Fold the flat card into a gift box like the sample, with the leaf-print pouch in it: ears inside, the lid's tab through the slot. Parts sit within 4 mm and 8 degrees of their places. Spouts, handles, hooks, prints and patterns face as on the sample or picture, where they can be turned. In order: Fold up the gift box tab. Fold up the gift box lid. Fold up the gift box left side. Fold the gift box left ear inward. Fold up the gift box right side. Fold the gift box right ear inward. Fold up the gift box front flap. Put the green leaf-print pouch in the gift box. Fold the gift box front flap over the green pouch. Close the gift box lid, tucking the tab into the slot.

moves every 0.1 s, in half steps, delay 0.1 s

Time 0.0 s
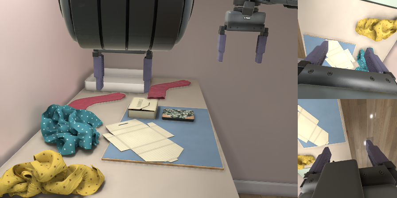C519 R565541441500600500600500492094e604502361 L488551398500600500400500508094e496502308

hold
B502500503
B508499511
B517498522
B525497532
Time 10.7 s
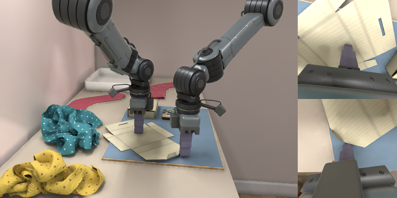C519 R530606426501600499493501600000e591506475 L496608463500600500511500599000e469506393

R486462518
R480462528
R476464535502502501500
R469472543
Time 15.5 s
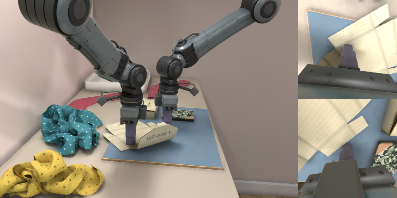C519 R521609473501600500493500600000e592503487 L490608443500600500510500599000e462505374

R493498496
R492492494
R490484494
R488480493
R485480491
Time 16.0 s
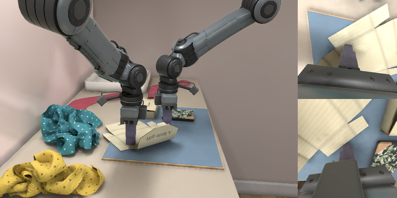C519 R520607473501600500493500600000e593503486 L490608443500600499510501599000e462505374

R483478490
R480480486
R476484485
R473492484
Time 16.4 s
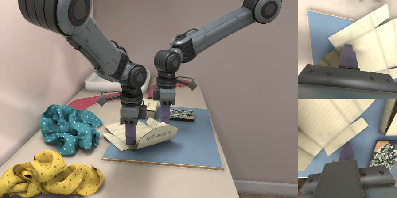C519 R518603472501600500493500600000e593504485 L490608443500600499510501599000e462505374

R473498482
R477502483
R480506486
R483512488
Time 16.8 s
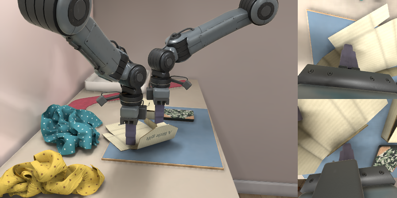C519 R513602468500600500493500600000e589505483 L490608443500600500510500599000e462505374

R485514489
R490512492
R493510496
R495508495
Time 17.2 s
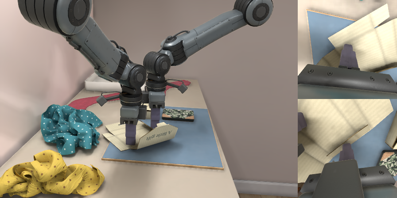C519 R510604466501600500493500600000e585506482 L490608443500600500510500599000e462505374

R495508497
R495508495
R497506497
R510492506
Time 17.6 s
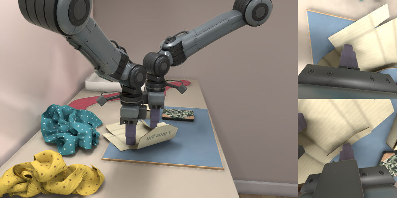C519 R509605466501600500493500600000e584506482 L490608443500600499510501599000e462505374

R525478517
R536482528
R534496537
R509510545
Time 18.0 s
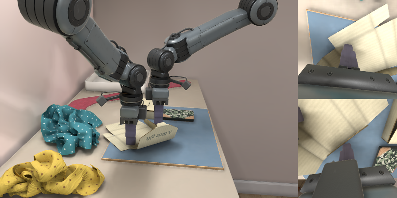C519 R513602469500600500493500600000e590505484 L490608443500600500510500599000e462506374

R482516552
R462516555
R460514549e450502516
R465508525
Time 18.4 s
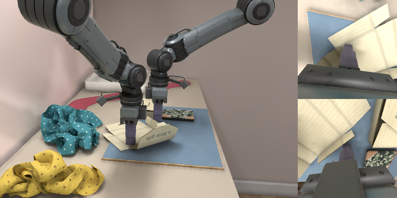C519 R511605480500600500493500600000e587505486 L490608443500600500510500599000e462505374

R475502500
R478500485
R475500483
R461500477
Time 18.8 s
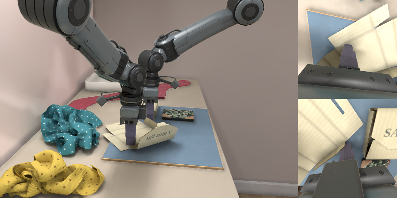C519 R504606482500600500493500600000e579505487 L490608443500600500510500599000e462505374

R452498471
R470498470
R500502473
R517506475500490500500
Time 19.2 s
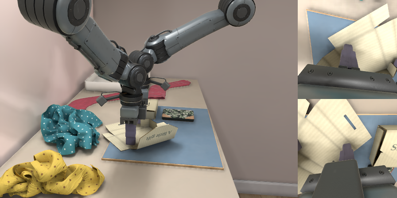C519 R496605476500600500493500600000e572506484 L490608443500600500510500599000e462505374

R521508478500480500500
R525508486500476500500
R524508490500476500500
R516506496500486500500
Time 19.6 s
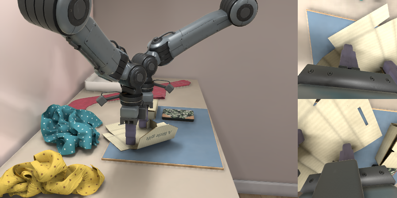C519 R500607471500600500481500598000e574506485 L490608443500600500510500599000e462505374

R506504501
hold
hold
R491500504500510500500
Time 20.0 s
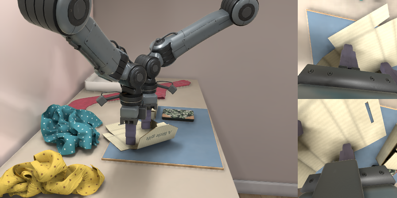C519 R502608470500600500475500597000e575506486 L490608443500600500510500599000e462505374

R480500509500522500500
R478500518500526500500
R480500526500522500500
R485498532500512500500
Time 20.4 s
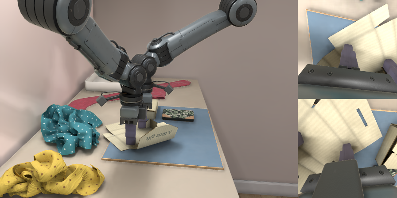C519 R498607472500600500488500599000e573506484 L490608443500600500510500599000e462505374

R488488534500504500500 L500512498
R494456526 L499498496
R500428510 L493486496
R520440481 L472484495
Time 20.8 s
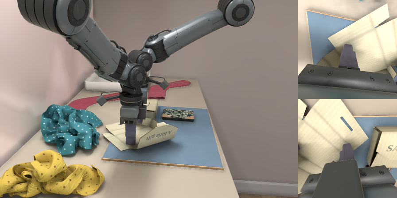C519 R495603479500600500494500600000e573506484 L490608443500600500510500599000e462505373

R539470456 L449494494
R549498432 L442500492
R551520422 L442502492
R543544425 L441502494
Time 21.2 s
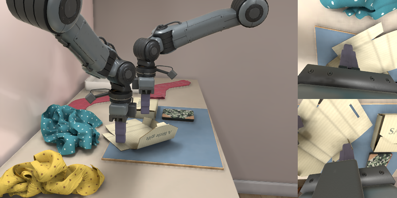C519 R503595470500600500493500600000e583506481 L481606441500600500510500599000e458504370

R537560440 L445502495
R522552464 L469510499
R512536483 L494518501
R505528495 L505514505
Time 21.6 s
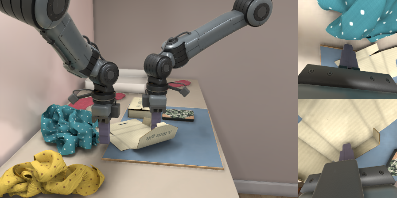C519 R510606457500600500493500600000e584506481 L470607440500600500510500599000e454502370

R501524498 L507504504
R498518500e487502505 L508500506
L510500508
L507500504
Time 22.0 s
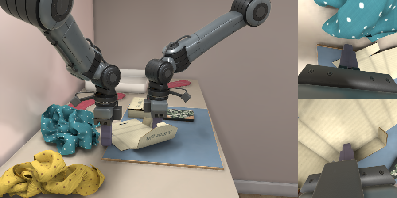C519 R511608457500600500493500600000e583506482 L472609441500600500510500599000e455503371

hold
hold
L505496505
L508490506
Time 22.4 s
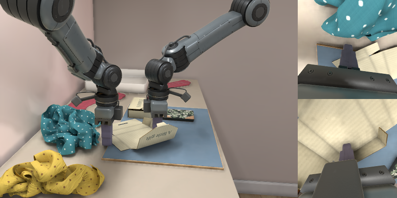C519 R511608457500600500493500600000e583506482 L472609441499600499510501599000e455503372

L508484506
L508482508
L511480510
L515478511
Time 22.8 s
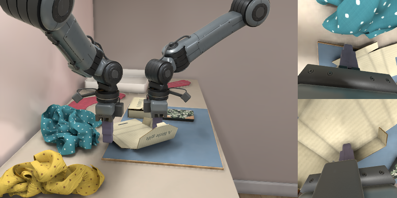C519 R511608457500600500493500600000e583506482 L473606442499600499510501599000e455503371

L518480514
L522486515
L525492519
L527496518
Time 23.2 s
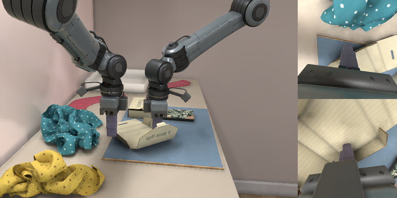C519 R511608457500600500494500600000e583506482 L477602444500600499510501599000e457504371

L522500515
L520506514
L517512512
L515514511
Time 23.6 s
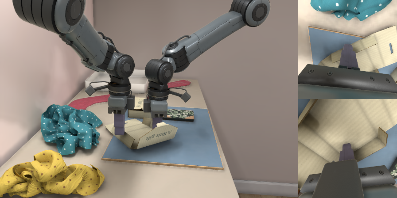C519 R511608457500600500494500600000e582506482 L482603448500600500510500599000e459505374

L510512506
L507508504
L505508503
hold
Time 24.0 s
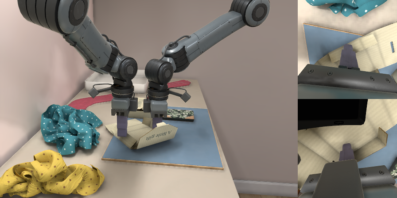C519 R511608457500600500494500600000e582506482 L483604449500600499510501599000e460505377

L505508503
L502506501
L490490492
L475476483
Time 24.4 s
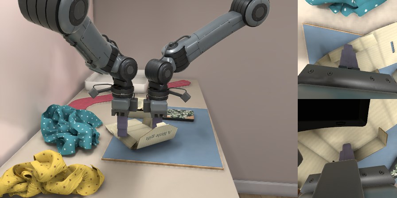C519 R511608457500600500494500600000e582506482 L483604449500600499510501599000e460505377

L459480477
L452496481
L455510509
L458516539
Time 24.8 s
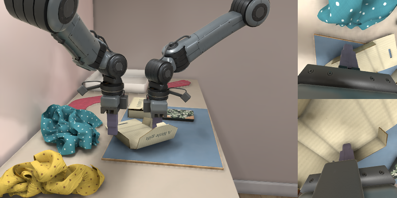C519 R511608457500600500494500600000e582506482 L475602446500600500510500599000e457504372

L462516557
L470514555
L489508540
L509502520
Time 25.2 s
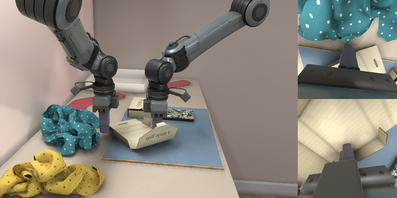C519 R511608457500600500494500600000e582506482 L468605457500600500510500599000e456504383

L515500513
L516500517
L518500524
L521498528
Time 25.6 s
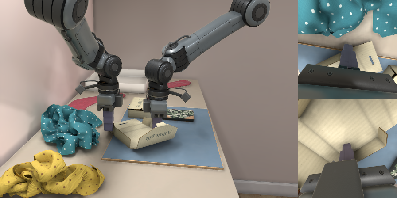C519 R511608457500600500494500600000e582506482 L472605461500600500510500599000e458504388

L522498515e519504512
L522500499
L521502487500502500500
L518502481500508500500
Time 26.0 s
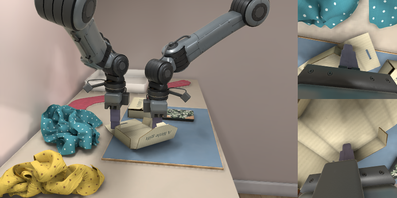C519 R511608457500600500494500600000e582506482 L477605464500600500511500599000e461505391

L516504480500532500500
L511508479500556500500
L505508480500566500500
L503510479500564498500
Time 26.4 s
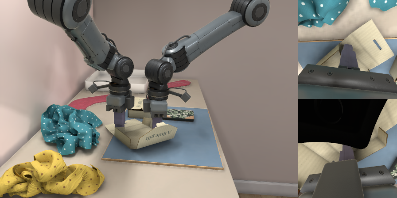C519 R511608457500600500494500600000e582506482 L480606460500600500539500592000e459504390

L501506485500540498500
hold
hold
hold
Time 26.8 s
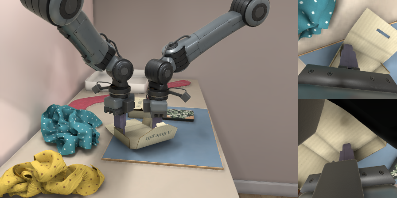C519 R511608457500600500494500600000e582506482 L481607458501600500561500580000e455502391

hold
hold
L497500497
hold
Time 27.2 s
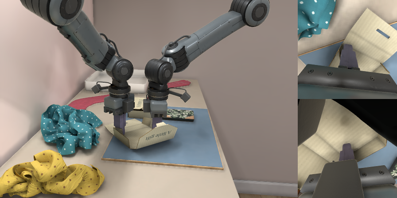C519 R511608457500600500494500600000e582506482 L481607458501600500560500580000e455502391

hold
hold
L496500509500468500500
L494500518500436500500
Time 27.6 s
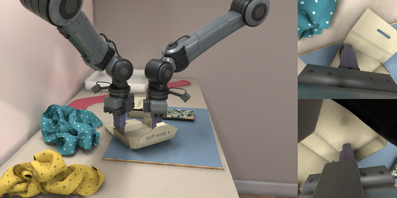C519 R511608457500600500494500600000e582506482 L481607458501600500558500582000e455502391

L491502521500430500500
L485502522499438502500
L484496529499462502500
L488494536
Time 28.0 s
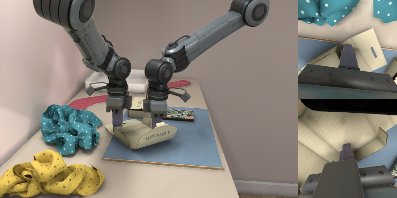C519 R511608457500600500494500600000e582506482 L478607463500600499512501599000e461504391

L485494547
L483498556
L481498558
L479498559
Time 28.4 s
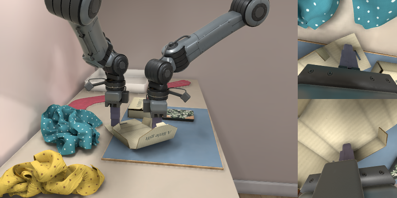C519 R511608457500600500494500600000e582506482 L475606474500600499511501599000e463503401

L479500559
L483502556
L491510531
L499516504
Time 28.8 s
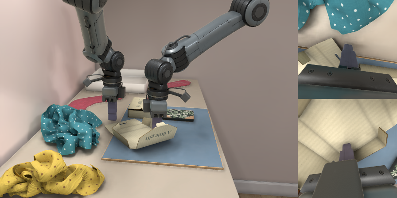C519 R511608457500600500494500600000e582506482 L471607487500600500511500599000e465497417

L502512491
L502504493
L503502489
L506500484
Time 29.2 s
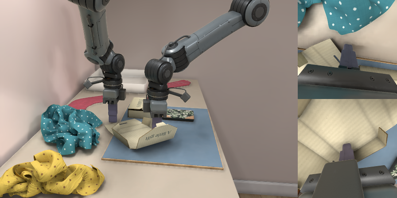C519 R511608457500600500493500600000e582506482 L472609486500600499511501599000e467496419

L506500490
hold
L504502493500500498500
hold
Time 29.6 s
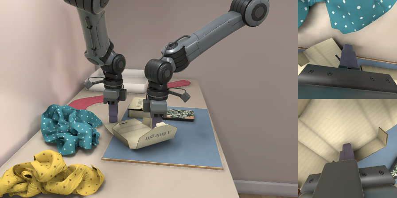C519 R511608457500600500493500600000e582506482 L472608485500600500511500599000e466497417

hold
L502496493
L502490493
L504486493
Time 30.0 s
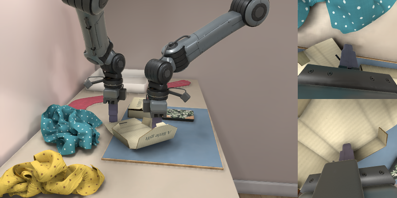C519 R511608457500600500493500600000e582506482 L472607485500600501511499599000e466498416

L504482491
L506474490
L507470486
L513470478e499516461
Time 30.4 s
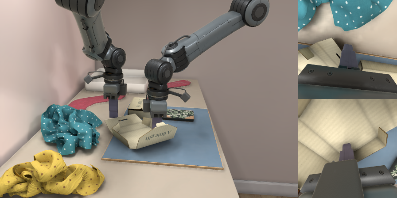C519 R511608457500600500493500600000e582506482 L473602484500600500511500599000e464499412

L518474473e504518456
L521482466
L524490463
L524498463
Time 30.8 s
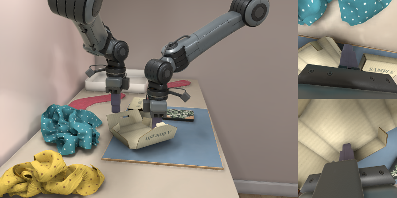C519 R511608457500600500493501600000e582506482 L476596479500600501511499599000e463502403

L520504470
L508516484
L501528496
L500536500
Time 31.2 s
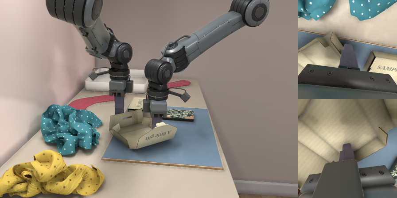C519 R511608457500600500493500600000e582506482 L479598475500600500511500599000e464504398

L501538496
L502524491
L507512486
L510508481
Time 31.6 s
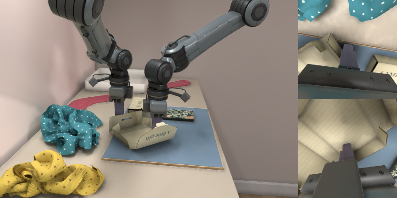C519 R511608457500600500493500600000e582506482 L479603475501600500511500599000e464503401

L508504482
L508498484
L510492481
L511488477
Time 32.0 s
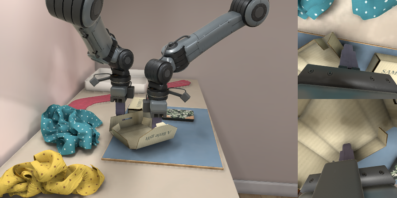C519 R511608457500600499493501600000e582506482 L480602474500600501510499599000e464504399

L514488474
L518494471
L516496471
L511500479
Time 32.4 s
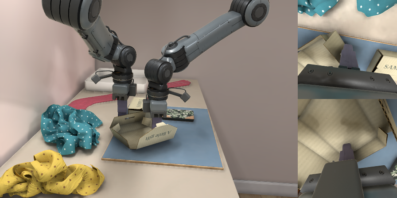C519 R511608457500600499493501600000e582506482 L482599470500600501511499599000e464505394

L502500491
hold
hold
L489504513
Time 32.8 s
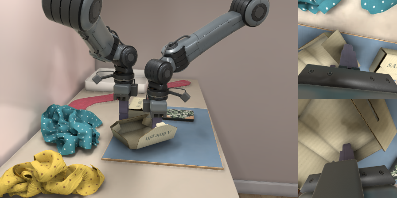C519 R510608457500600500493500600000e582506482 L483599469500600500511500599000e464505393

L474506529
L457506535
R502508500 L447504525500504500540
R493466498 L449488509500524500540
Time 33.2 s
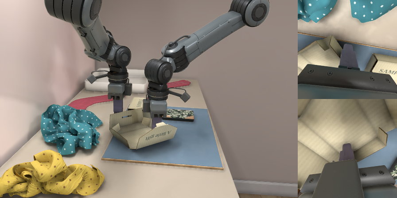C519 R510608457500600500493500600000e582506482 L476600475501600500511500599000e463503399

R490420500500502500540 L459474492500544500540
R509418535500506500540 L463470484500554500540
R539448577500510500540 L467472483500552500540
R555476600500512500540 L482482492500530500540
